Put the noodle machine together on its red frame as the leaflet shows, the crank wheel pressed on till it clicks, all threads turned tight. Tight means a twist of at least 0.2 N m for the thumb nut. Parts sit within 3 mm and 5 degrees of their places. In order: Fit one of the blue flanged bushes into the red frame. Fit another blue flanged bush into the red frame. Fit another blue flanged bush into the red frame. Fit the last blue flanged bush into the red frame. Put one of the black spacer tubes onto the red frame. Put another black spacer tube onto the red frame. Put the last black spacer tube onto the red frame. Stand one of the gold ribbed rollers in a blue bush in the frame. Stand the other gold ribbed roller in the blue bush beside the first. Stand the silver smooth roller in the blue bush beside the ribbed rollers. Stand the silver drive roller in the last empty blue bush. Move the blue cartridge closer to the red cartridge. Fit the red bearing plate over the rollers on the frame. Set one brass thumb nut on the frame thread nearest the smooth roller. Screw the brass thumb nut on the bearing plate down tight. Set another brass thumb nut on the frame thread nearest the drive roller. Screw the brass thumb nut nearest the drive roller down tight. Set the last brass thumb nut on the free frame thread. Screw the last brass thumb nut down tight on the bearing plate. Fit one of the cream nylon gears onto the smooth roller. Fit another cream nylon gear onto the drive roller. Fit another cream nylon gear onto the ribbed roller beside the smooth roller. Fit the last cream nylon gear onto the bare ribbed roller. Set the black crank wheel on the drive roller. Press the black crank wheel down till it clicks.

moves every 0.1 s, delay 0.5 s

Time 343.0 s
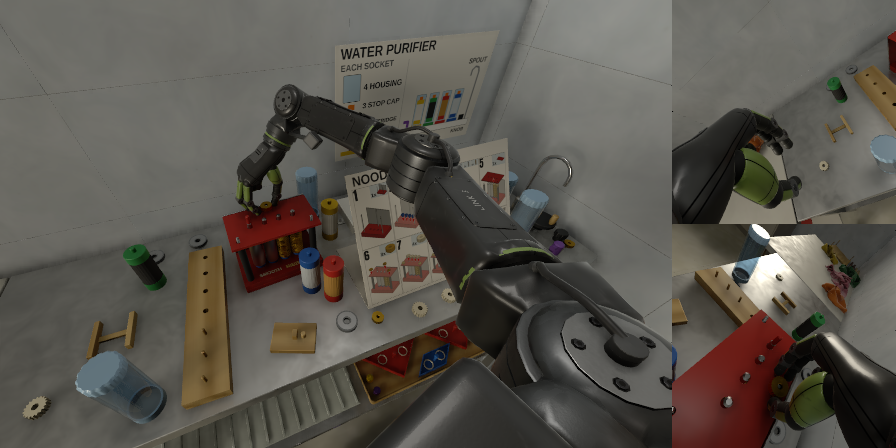C543 R461605378500600499421499438028t515525624i524568625m506569625r490540566l478539559e532560344 L391558272500600500545500411035t515478624i524428626m506428625r490460566l479461560e383531178 E463543

R502499499
Rt500506499i500496500m500496500
R502499499500501500500
R502499499500502500500t500503499i500496500m500496500
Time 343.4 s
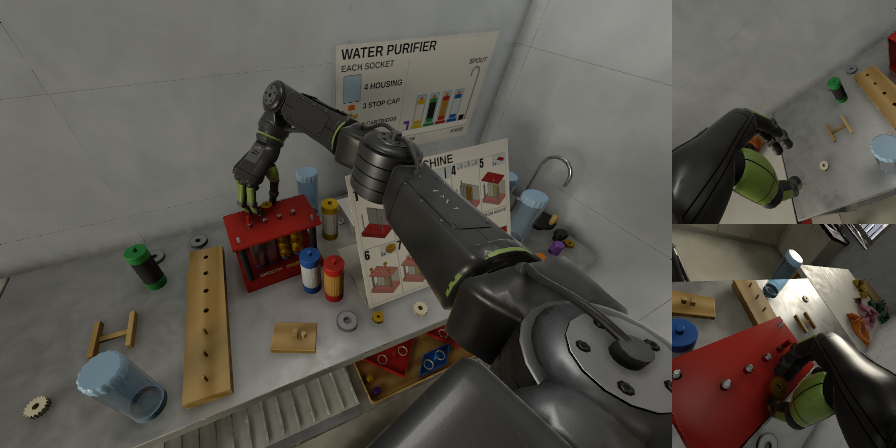C543 R461604378500600500438500422029t515525625i524568625m506569625r490540566l478539559e520558342 L391558272500600500545500411035t515478624i524428626m506428625r490460566l479461560e383531179 E463543

R501499499500503501500t500499500i500496500m500495500
R501499499500506501500t500499500i500496500
R501499499500519500500t501505499i499500500m500500499
R502498499500532500500t501511498i499498499m500499499r500500497l501500498
